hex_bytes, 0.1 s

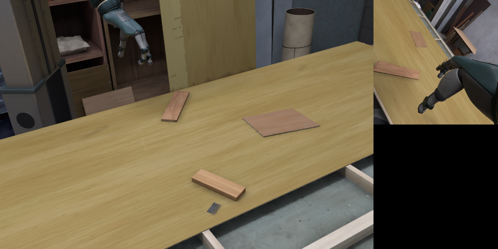R -168 382 1029, 0 100 0, 77 0 -64, 91, tips 15 -12 123, 19 105 124, 4 84 122. Camera 602, -2 51 86, 100 4 0

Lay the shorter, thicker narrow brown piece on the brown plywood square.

80080080080080080043780080080080080080080A7D978E
